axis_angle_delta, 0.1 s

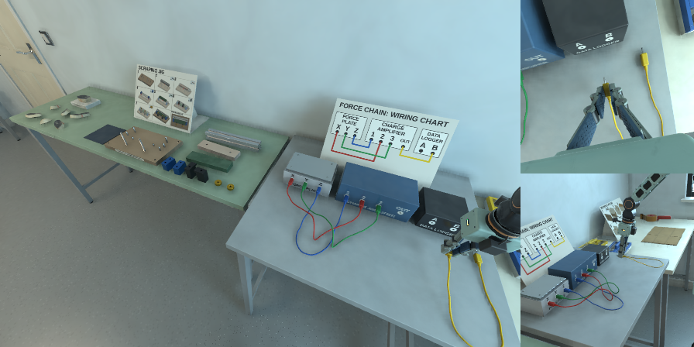R 581 -11 926, 21 6 -98, 30 -96 0, 13. Base. Camera -19 190 1522, 54 48 -69, 67 -75 0

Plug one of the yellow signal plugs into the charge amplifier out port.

position: -2.6 4.3 0.2; rotation: 0.03 0.98 0.20 0.5; gripper: 0.0
